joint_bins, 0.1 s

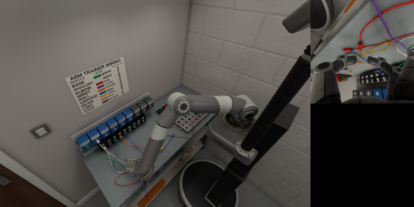R joints -54 71 26 82 -89 73 49, 368 505 64, 43 -27 -86, 65 75 9, 26, tips 0 -26 158, 30 124 157, 0 23 160, -30 125 157. Torso joints 965. Base. Camera -53 759 1084, 56 -49 -67, -68 -74 -2

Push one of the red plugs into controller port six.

129 130 127 131 120 122 130 43 128 128 128 128 128 128 128 128 128 128 128 128 129 128 128 128
